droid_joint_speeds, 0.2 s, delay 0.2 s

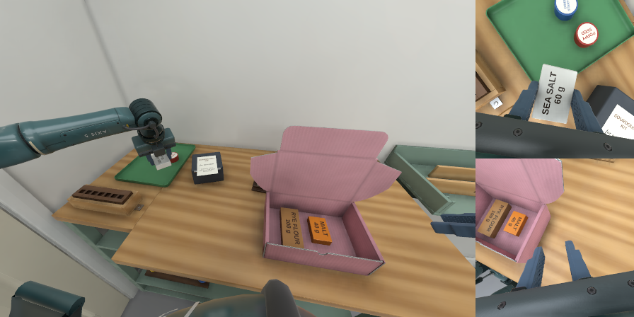R joints -18 65 41 128 -89 83 -12, 378 -356 174, 49 37 -79, 60 -80 0, 33. L joints 96 63 -95 101 -110 86 85, 515 385 125, 28 27 -92, 72 -70 1, 49. Torso joints 349. Base. Camera 115 18 472, 79 16 -60, 20 -98 0

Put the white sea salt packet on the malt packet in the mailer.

[0.00, 0.00, 0.00, 0.00, 0.00, 0.00, 0.00, 0.70, -0.02, -0.14, 0.09, 0.64, 0.04, 0.20, 0.42, 0.58, 0.000, 0.000, 0.000, 0.00]
